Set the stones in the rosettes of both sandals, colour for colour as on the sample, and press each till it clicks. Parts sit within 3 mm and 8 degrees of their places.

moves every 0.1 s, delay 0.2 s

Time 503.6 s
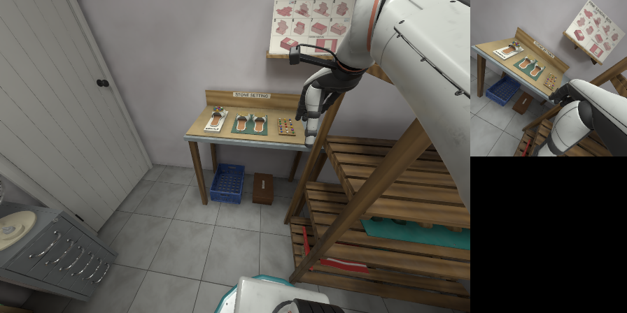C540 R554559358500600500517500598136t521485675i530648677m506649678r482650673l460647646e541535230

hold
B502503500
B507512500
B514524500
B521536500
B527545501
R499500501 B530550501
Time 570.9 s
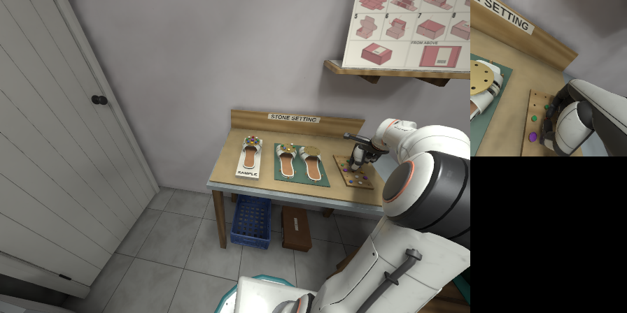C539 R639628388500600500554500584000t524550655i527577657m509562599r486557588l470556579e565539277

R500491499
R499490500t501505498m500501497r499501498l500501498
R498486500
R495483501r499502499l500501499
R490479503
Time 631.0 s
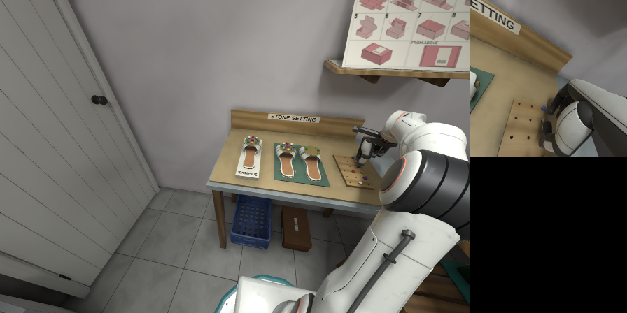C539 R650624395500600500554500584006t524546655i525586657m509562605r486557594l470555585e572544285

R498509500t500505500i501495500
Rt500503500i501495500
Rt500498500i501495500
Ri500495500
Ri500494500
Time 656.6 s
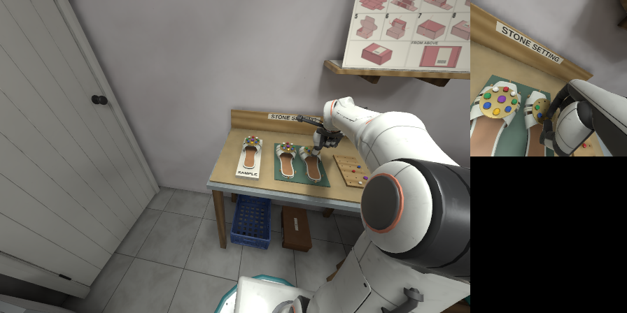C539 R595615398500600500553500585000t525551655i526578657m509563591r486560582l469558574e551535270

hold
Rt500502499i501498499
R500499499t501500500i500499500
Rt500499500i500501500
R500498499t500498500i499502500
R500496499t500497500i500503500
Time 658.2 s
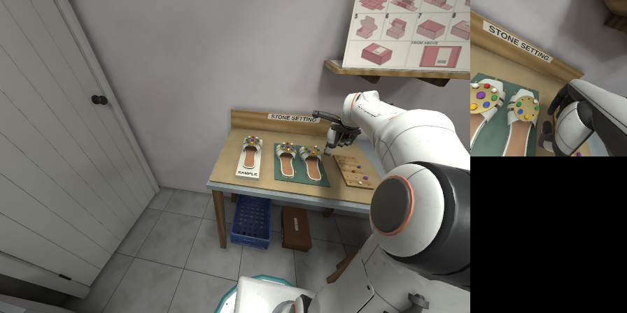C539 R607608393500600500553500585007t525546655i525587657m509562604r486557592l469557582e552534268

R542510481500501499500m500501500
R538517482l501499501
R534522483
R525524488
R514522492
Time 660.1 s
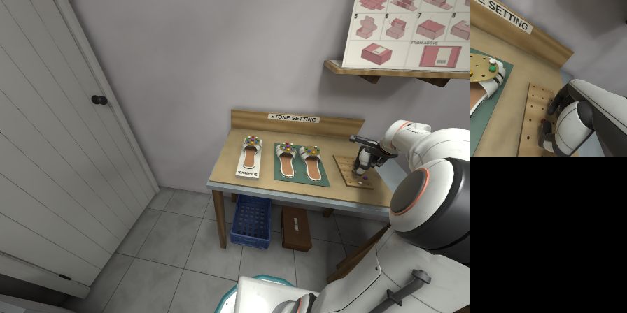C539 R638625379500600500554500584007t525546655i525587657m509562605r486557594l470555584e561536270

R498508500i501494500
Rt499503500i500494500
Rt499498500i500494500
Ri501494499
Rt500501499i500498498
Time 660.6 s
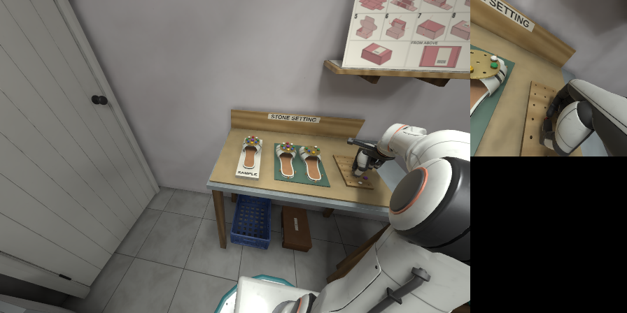C539 R637627379500600500554500584000t524551655i526579658m509562605r486557594l470555584e561537271

R499500499t501505498i501498497m500500496r500500496l500501497
Ri500499498l501500496
Rt501505498i501497499m500500495r500500496l501501496
Rm500500495r499500496l501501496
Rr499500496
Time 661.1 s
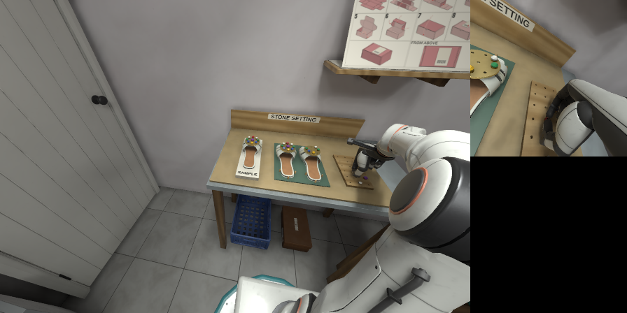C539 R637628379500600500554500584000t524550655i526577656m509562602r486557590l470556581e561536271

Rm500500496r500500496l500501497
R500497500m500500496r500501496l500501497
R500495500
R500492499i500496498m500501496r500501497l500501497
R499490499
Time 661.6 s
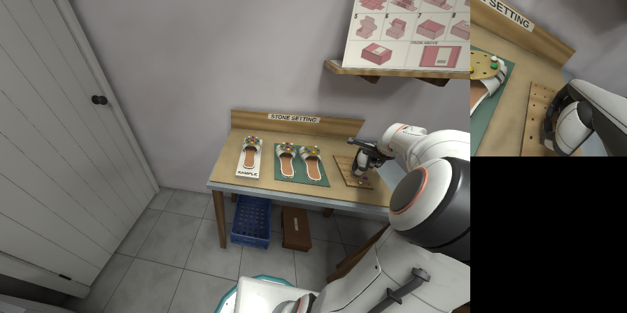C539 R637627380500600500554500584000t524550655i527577657m509562595r486558585l470558576e561536271

R499486500r499502498
R497482502
R494478505
R488477508
R479475516
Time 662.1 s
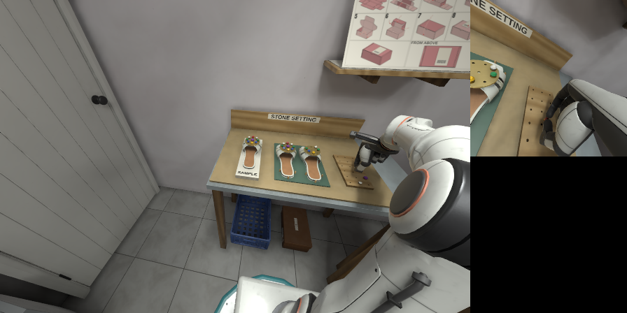C539 R636620380500600500554500584000t524550655i526577657m509563592r486559582l469559574e560536270

R471476523
R466481528
R464488529
R463493530
R463497530500499500500
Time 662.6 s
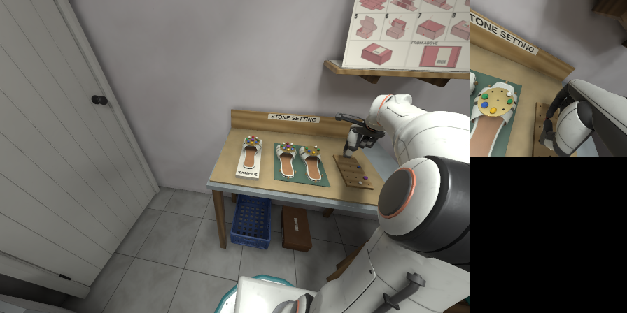C539 R623609391500600500554500584000t524550655i526577657m509563592r485559582l469559574e557536271

R463501530
R465504528
R472507522
R480508516
R488508509
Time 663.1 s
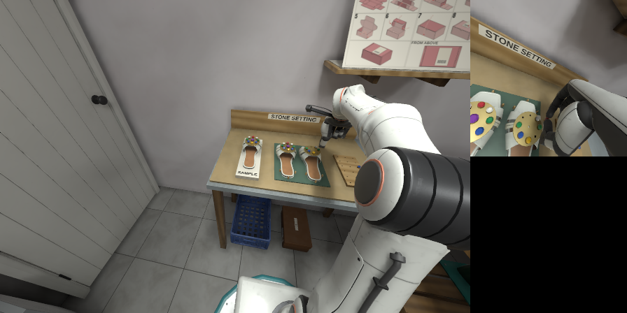C539 R603609408501600499553500585000t524550655i526577657m509563592r485559582l469559574e555538279

R493506504
R497505501
R499503500
hold
hold
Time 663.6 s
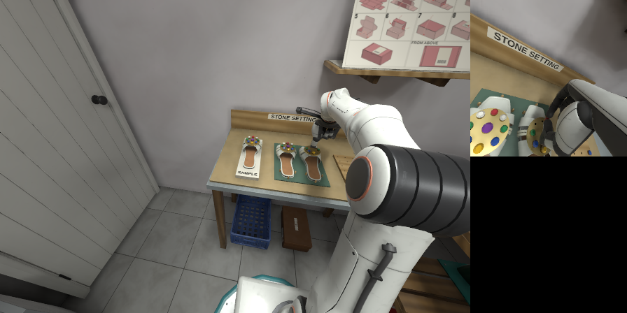C539 R598613412500600500553500585000t524550655i526577657m509563592r485559582l469559574e554539282

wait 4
R499501500
R498503500
R498503500
R499502499
hold
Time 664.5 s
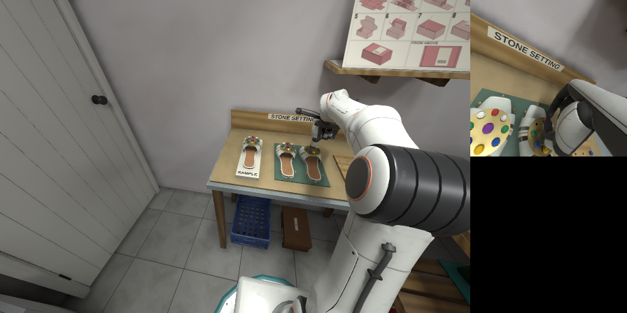C539 R597614412500600500553500585000t524550655i526577657m509563592r485559582l469559574e554539282

R500501499
R500501499
R500501499
hold
hold
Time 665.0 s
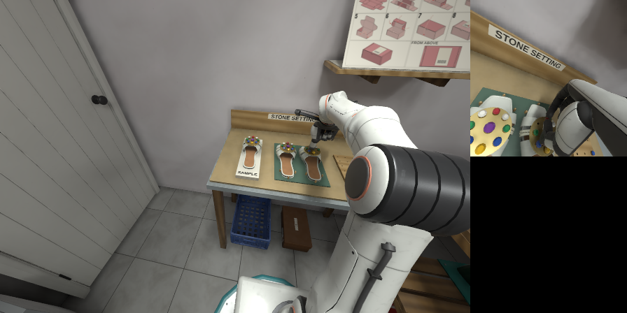C539 R597615412500600500553500585000t524550655i526577657m509563592r485559582l469559574e554539283

hold
Rt500502499i500498499
R500499499t500501500i500499500
R500498499t500499500i500501500
Rt500498500i500502500
R500496499t500497500i500503500
R500493498t500494500i499509500m500500503r500499503l501498503
R502490496t500497500m500501506r500498506l501497504
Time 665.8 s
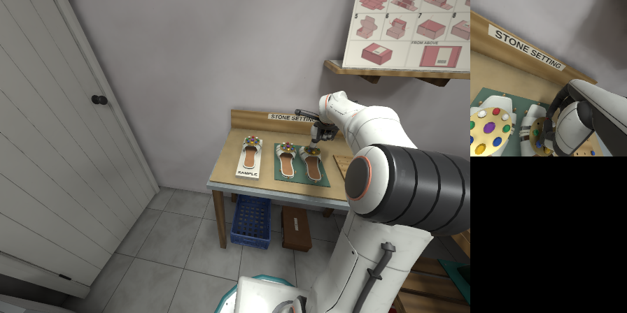C539 R597615412500600500553500585000t524550655i526578657m509563592r485559582l469559574e554539283

R505490493t500499500m500500509r500499505l501496505
R509490488t500502500m500500508l500499506
R513490481m500500503r500500503l500500505
R519491473m499500503r500500503l500501504
R524493466r500500503
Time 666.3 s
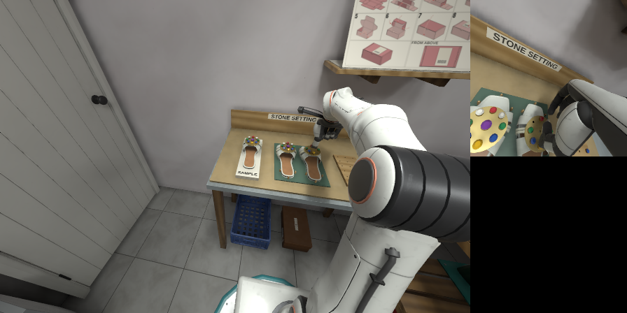C539 R599611409500600500553500585008t524546655i525587657m509563600r486558587l469555579e554538280

R528495461r500500503l501500502
R529497459m500500502r500500503
R529500459m500499502
R529503459r500499502
R529507459m500499502
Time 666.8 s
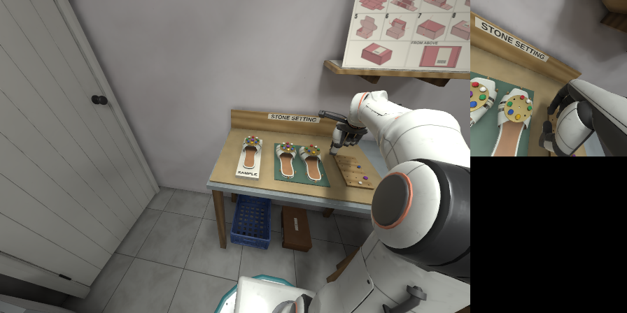C539 R612608391500600501553499585007t524547655i525587657m508563603r486558592l469555584e553535268

R529510460499501500500m500500501
R527515462
R525520465
R518523474
R511522483
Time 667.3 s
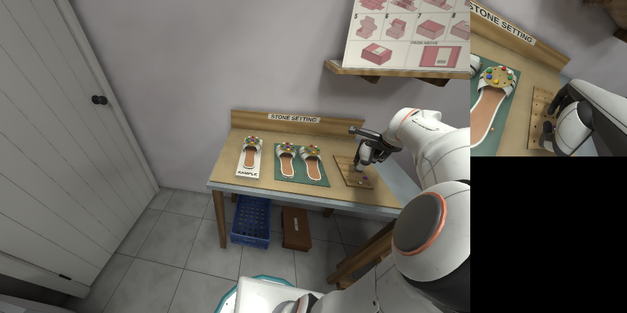C539 R628613370500600501554499584006t524547655i525587657m509561605r486557594l470555585e551533259

R505517492
R503512496
R500508498
R500504499
hold
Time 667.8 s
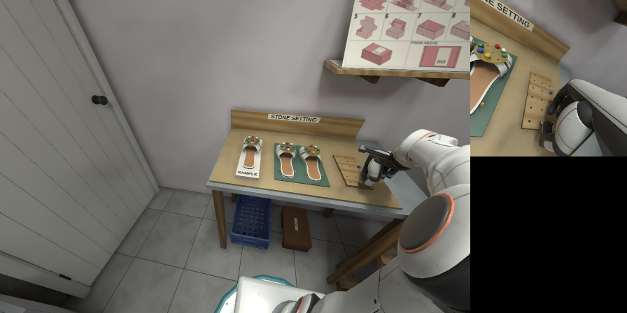C539 R635623362500600500554500584006t524547655i525587657m509562605r486557594l470555585e552533259

R499500500
hold
hold
hold
hold
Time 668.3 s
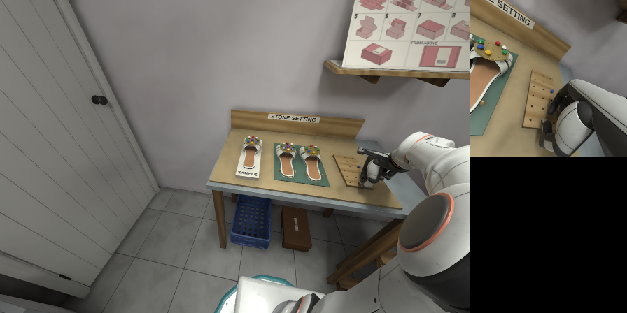C539 R635625362500600500554500584006t524547655i525587657m509562605r486557594l470555585e552533259

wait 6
R498505501t500505500i500494500
R498510501
R498509500
Rt500498500i501494500
Ri501494500
Ri501494499
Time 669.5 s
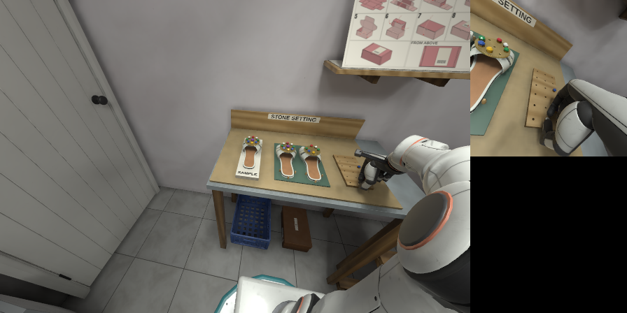C539 R634628362500600500554500584000t524551655i525583657m509562605r486557594l470555585e553533259

Rt500501500i500498499
Rt501504499i500497498m500500498r500501498l500500498
Rt501506498i501497498m500499495r500500496l501500496
Ri501496498r500500496l501501496
Rm500500495r500500496l501501496
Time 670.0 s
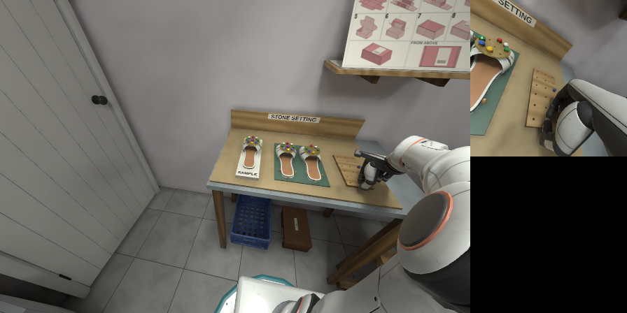C539 R634628362500600500554500584000t524550655i526577657m509562605r486557594l470555584e553533259

Rm500500495r500500496l501501496
R500499500r500501496
R500497500m500500496r500501496l500501497
R500495500m500501496r500501496l500501497
R500492499
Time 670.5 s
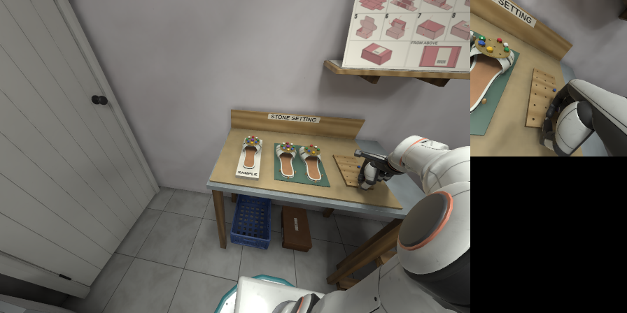C539 R634628362500600500554500584000t524550655i527577657m509561597r486557587l470557578e553533259

R500490499m500501497r499501497l500501498
R499486501
R497482503i500496498m500501499r499502499
R493479507500496500500
R489477513500492500500
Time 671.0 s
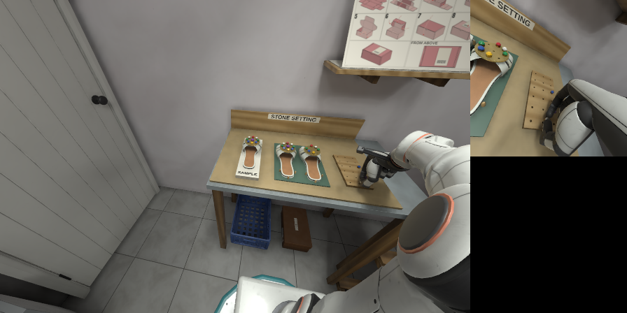C539 R634623362500600500554500584000t524550655i527577657m509562592r486558582l469558574e552533259

R481476522500487501500
R474477530500483501500
R470482535500482500500
R468487538501482500500
R468492538501482501500
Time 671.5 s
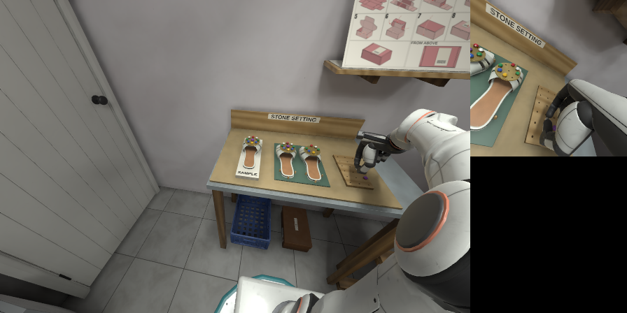C539 R626611372500600500537500593000t524550655i526577657m509563592r485560582l469558574e553533260

R468495537501482501500
R468498538501482501500
R468500539501483501500
R468503538501484501500
R468506537501484501500
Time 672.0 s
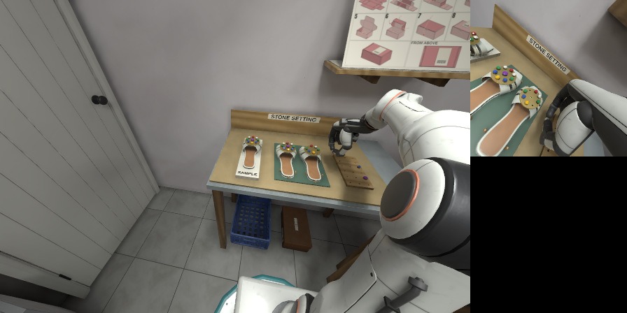C539 R610607390501600499507501600000t524550655i526577657m509563592r485560582l469558574e557536271

R474508529501488501500
R482508520501492501500
R489507512
R494507507501499501500
R497504503
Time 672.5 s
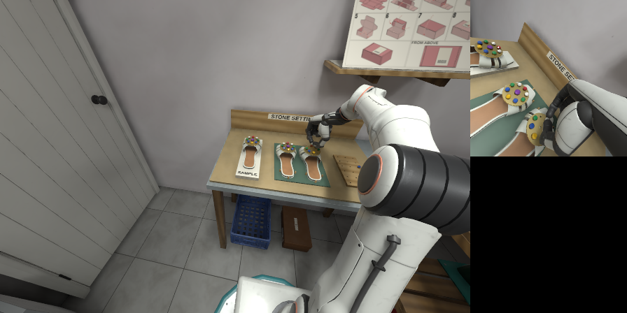C539 R595611409501600499481501598000t524550655i526577657m509563592r485560582l469558574e561542286

R499503501
hold
hold
R500499499501500500500
hold
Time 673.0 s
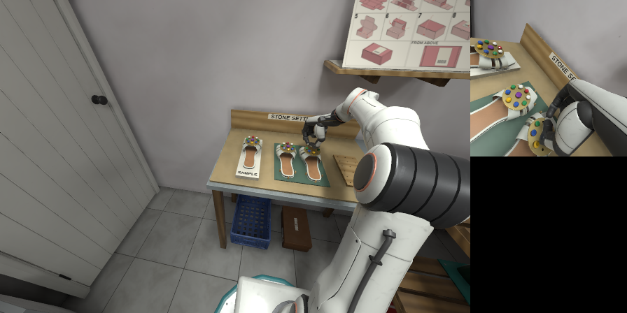C539 R591613412500600500478500597000t524550655i526577657m509563592r485560582l469558574e561542287

hold
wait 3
R499502499
R498505499
R498505499
R499502499
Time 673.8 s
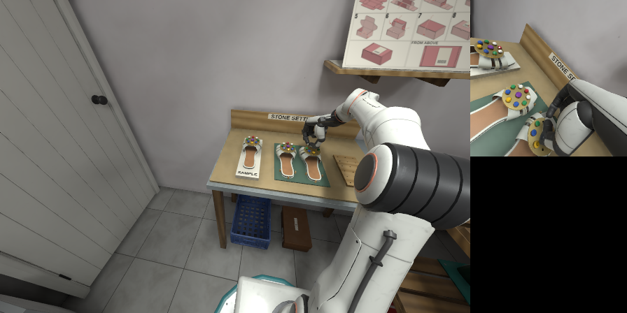C539 R591613412500600500478500597000t524550655i526577657m509563592r485560582l469558574e561542286

R499501499
R500501499
R500501499
hold
R500500499
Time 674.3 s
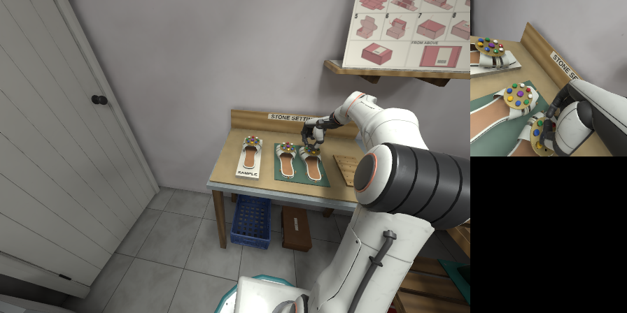C539 R591615412500600500478500597000t524550655i526577657m509563592r485560582l469558574e561542286

hold
hold
R500499499t500502499i501498499
Rt500499500i500499500
R500498499i500501500
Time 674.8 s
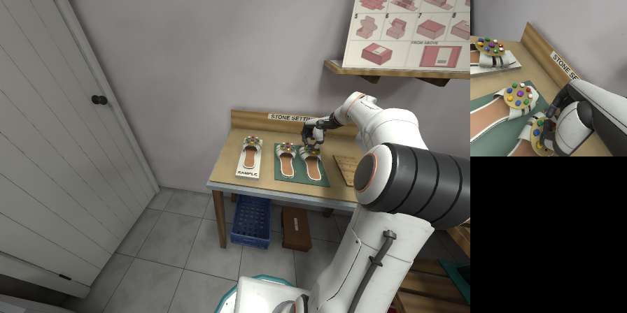C539 R591615412500600500478500597000t524550655i526577657m509563592r485560582l469558574e561542286

R500497499t500498500i499502500
R500496499t500497500i499504500m500500501r500500501l500500501
R500494499t500495500i499509500m500501505r500500504l500500503
R503491498t500498500m500501506r500500505l500500505
R507489496m500501506r500499505l501498507
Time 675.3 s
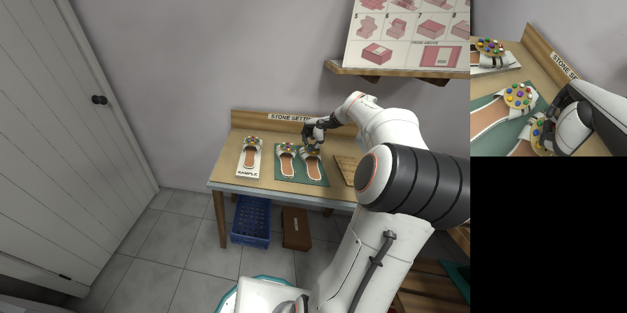C539 R591615411500600500478500597002t524548655i526579657m509563592r485560582l469558574e561542286

R513490493500503500500t500501500i500501500m500500503r500500505
R520491490500507500500m500497506r500500503l501499503
R529491486500511500500m500498506r500500503l501500502
R537492483500515500500l501499502
R542495480500518500500m500501503r500499502
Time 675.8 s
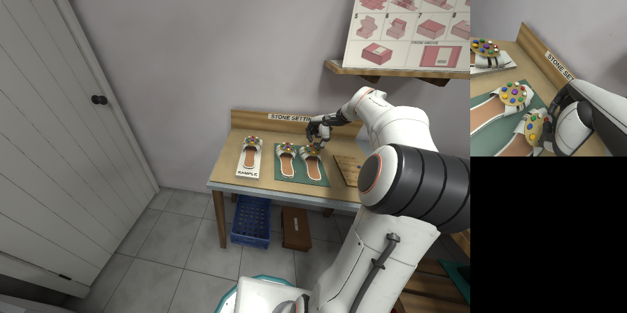C539 R597610409500600500483500599007t524546655i525587657m509563600r486559590l469557582e562541284

R544497479500518500500r500499502
R545500478500518499500
R546504478499518499500r500499502
R544506479499518499500
R544509480500518499500
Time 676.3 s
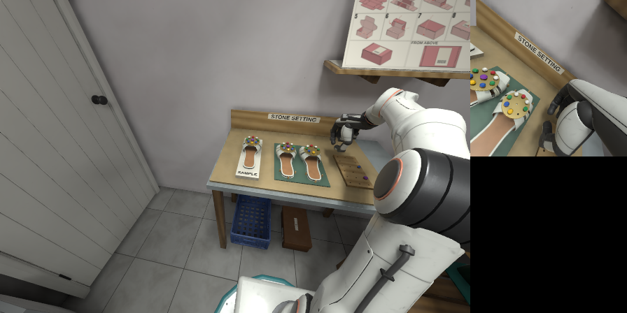C539 R619608399499600501515499599007t524546655i525587657m509562605r486558593l470556584e563539279

R542515480500518499500
R538520482499517499500
R528522486499513499500
R518521491500509498500
R509517495
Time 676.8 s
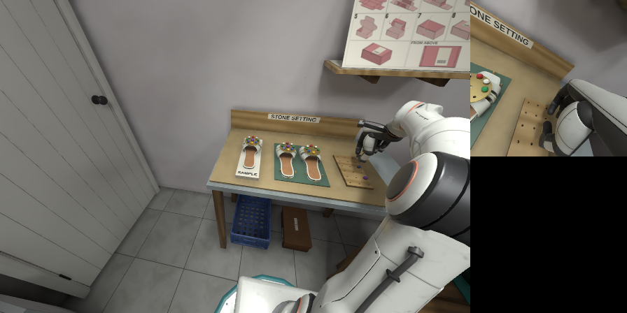C539 R643615389499600500547500588007t524546655i525587657m509562605r486557594l470556584e567540278

R503511498
R500507499499500499500
R499504499
R499502499
hold
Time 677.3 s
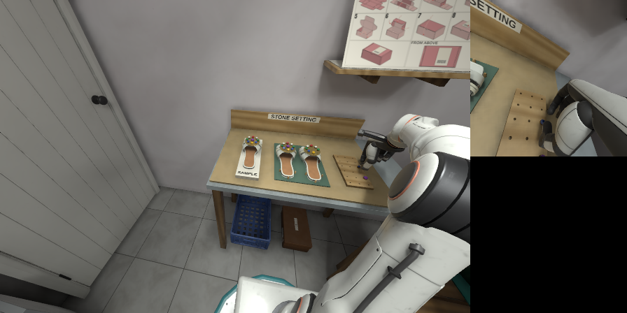C539 R648623387500600500554500584007t524546655i525587657m509562605r486557594l470556584e569541279

hold
hold
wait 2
R498505500t500505500i500495500
R497511501
R497509500i500495500
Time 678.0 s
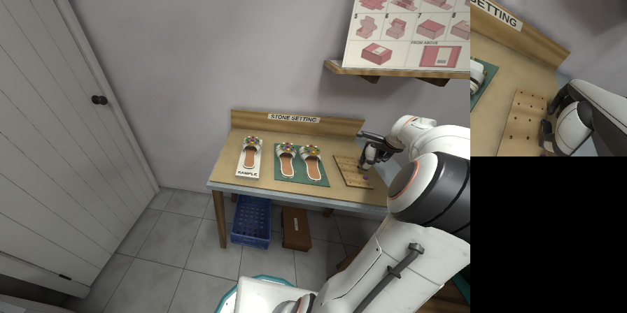C539 R648624387500600500554500584007t524547655i525587657m509562605r486557594l470556584e569541279

Rt500499500i501494500
Ri501494500
Ri501494500
Rt501500500i500499499
Rt500504499i500498498m500500498r500500498l500500499
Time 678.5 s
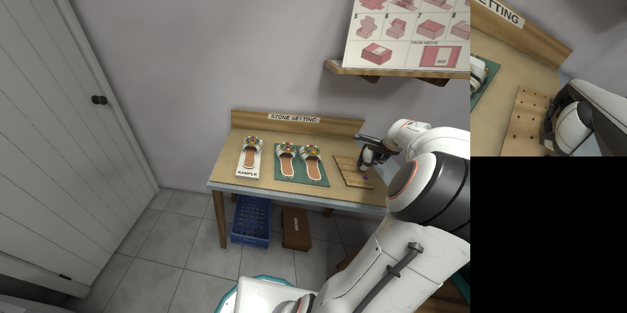C539 R648628387500600500554500584000t524549655i526578657m509562605r486557594l470556584e569541279

Rt501505498i501497497m500499495r500500496l501500496
Rt500505498r500500496
Rm500500495r500500496l501501496
Rm500500495r500500496l501501496
Rr500501496
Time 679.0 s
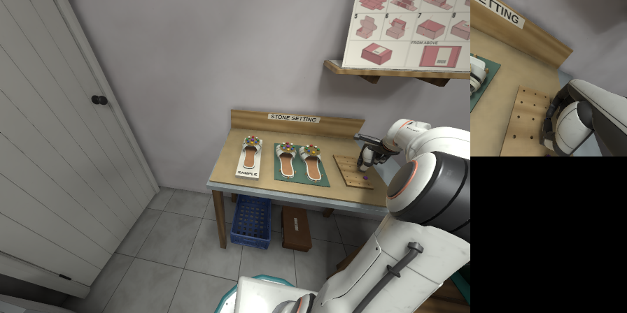C539 R648628387500600500554500584000t524550655i527577656m509561601r486557590l470556581e569541279

R500497500m500500496r500501496l500501497
R500494500m500500496r500501496l500501497
R499492499
R499489499m500501497r500501497l500501498
R498486500
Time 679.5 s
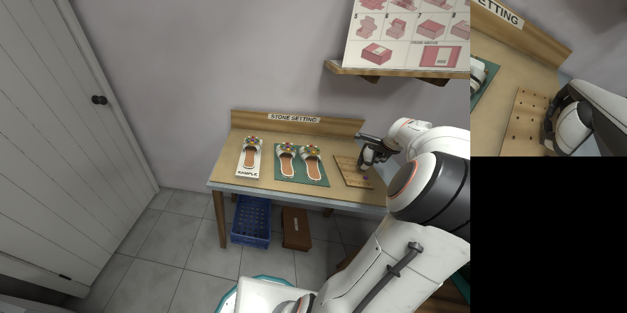C539 R648626387500600500554500584000t524550655i527577656m509562594r486558584l470558575e569541279

R497483500500499500500r499502499
R492479501500493500500
R486475503500486500500
R475474507500483501500
R465476510500482501500
